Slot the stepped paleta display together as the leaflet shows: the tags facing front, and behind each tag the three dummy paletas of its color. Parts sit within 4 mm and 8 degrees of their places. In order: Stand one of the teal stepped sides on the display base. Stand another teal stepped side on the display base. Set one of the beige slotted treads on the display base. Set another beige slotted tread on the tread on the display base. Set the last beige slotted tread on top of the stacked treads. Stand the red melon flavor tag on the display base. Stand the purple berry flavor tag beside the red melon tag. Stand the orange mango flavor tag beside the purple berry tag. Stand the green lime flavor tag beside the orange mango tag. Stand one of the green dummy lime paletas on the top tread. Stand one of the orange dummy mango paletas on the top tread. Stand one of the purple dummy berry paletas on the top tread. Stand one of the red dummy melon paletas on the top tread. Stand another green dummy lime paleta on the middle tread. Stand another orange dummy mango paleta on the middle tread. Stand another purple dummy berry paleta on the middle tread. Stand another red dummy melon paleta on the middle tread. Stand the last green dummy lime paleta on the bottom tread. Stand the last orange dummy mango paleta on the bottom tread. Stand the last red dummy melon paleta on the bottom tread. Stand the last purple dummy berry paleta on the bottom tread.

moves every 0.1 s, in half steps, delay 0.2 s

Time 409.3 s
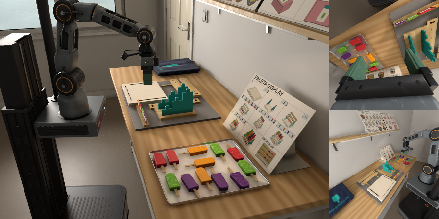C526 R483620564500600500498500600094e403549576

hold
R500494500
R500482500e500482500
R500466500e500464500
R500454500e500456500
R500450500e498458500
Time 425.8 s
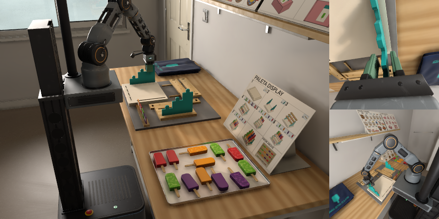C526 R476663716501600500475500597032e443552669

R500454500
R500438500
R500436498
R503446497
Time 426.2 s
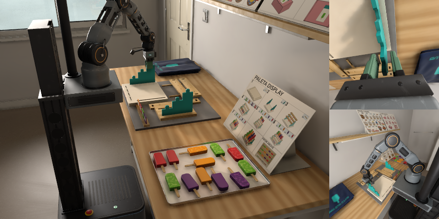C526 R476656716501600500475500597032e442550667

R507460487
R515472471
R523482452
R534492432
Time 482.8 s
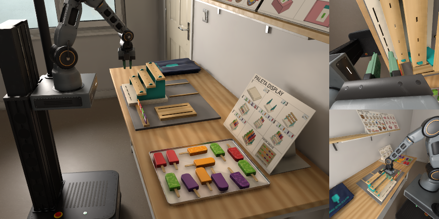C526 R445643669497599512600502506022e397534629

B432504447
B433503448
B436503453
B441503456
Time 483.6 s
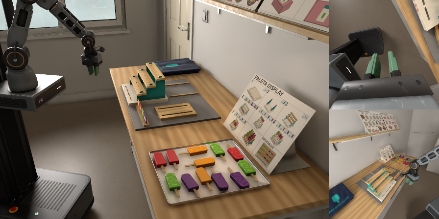C526 R402643646501599512597502476022e344534622

R502500499 B476501484
R501500502 B484501489
R501500502 B494501494
B503501495
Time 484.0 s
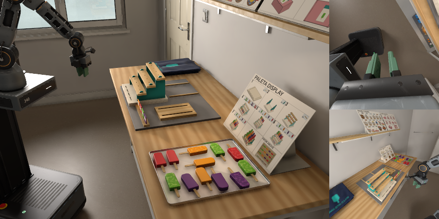C526 R389643642502599512595502468022e330534623

B512500489
B522500478
R501500497 B531500469
B539499461
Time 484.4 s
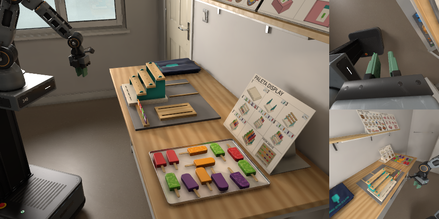C526 R390643641502599512594502467022e330534622

B546498453
B553497449
R503500496 B558497446
B563496443
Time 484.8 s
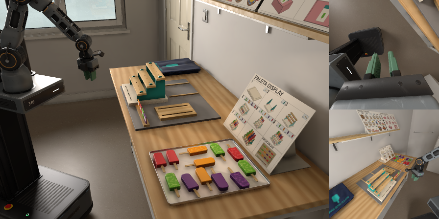C526 R406642624504599511590502457022e345534612

B566496439
B568496439
B569496440
B568496440
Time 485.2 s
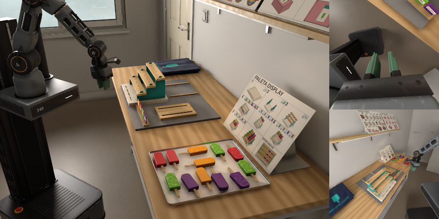C526 R430643592505599511582502442022e367534591

B566496441
B563496445
B559496449
B553497455
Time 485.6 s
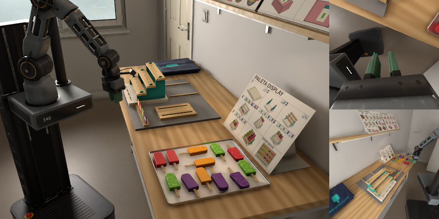C526 R449643554507599510570502428022e387534564

B547497462
R499500502 B538498469
B530498476
B522499484
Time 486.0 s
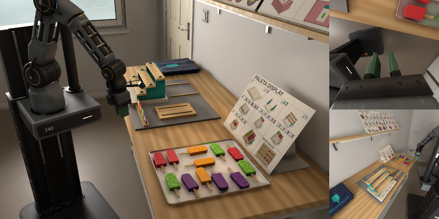C526 R459643521508599509558502419022e399534541

R500500504 B512499492
R500498504 B504499499
B501499505
B503499512
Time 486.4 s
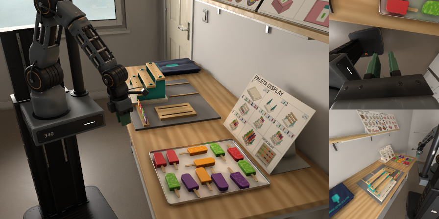C526 R462643507509599508554502416022e404534530

B506499521
B508499530
R499500502 B510499539
B512500547
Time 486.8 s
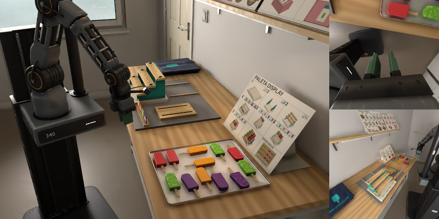C526 R465642510509599508557502418022e405534530

B514500555
R502500501 B515500560
B517500567
B519501574
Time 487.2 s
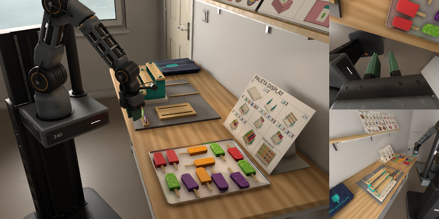C526 R473643518508599509567502426022e411534531

R500500500500498500500 B520501579
B520501582
B521501584
B523502588
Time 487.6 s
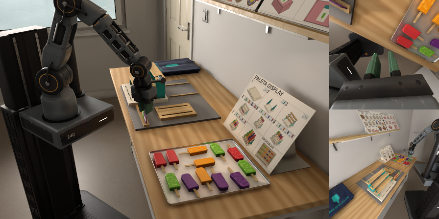C526 R483643534505599511581502441022e420534534

B523502590
B523502589
B522502588
B522502586
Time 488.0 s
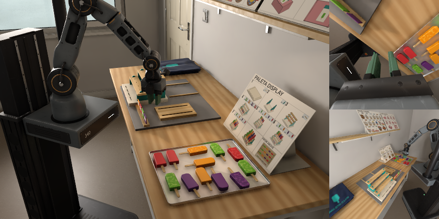C526 R491643555503599512593502463022e430534539

B522502583
B521502579
B519502575
B518502570
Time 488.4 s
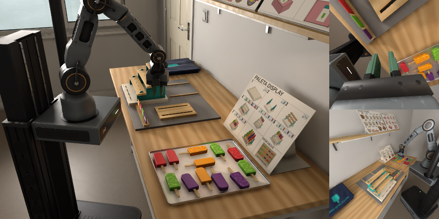C526 R494642577500599512599502487022e438534547

B517502565
B516501557
B514501549
B512501543
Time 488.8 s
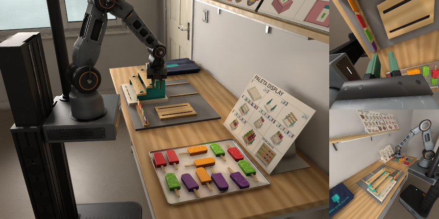C526 R491643597497599512600502509022e444534555

B509501536
B507501527
R500500498 B506501519
B503501510
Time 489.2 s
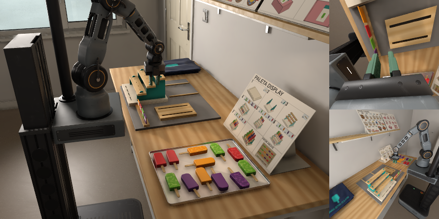C526 R488643608496599511598502522022e446534561

R502500498500502500500
hold
hold
hold
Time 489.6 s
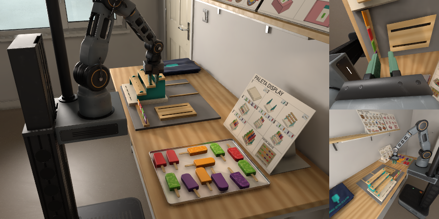C526 R486643611495599511597502525022e447534563

hold
R487516503498500500500 B500500500
R474534507496500497500
R461552510493500496500
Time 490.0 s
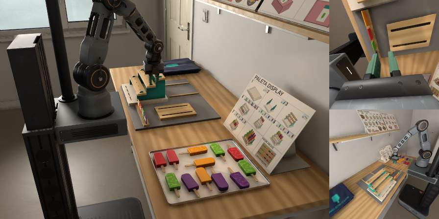C526 R486643611495599511597502525022e447534563

R452562513491500496500
R448574514491498496500
R450578512493498496500
R459576510495500497500
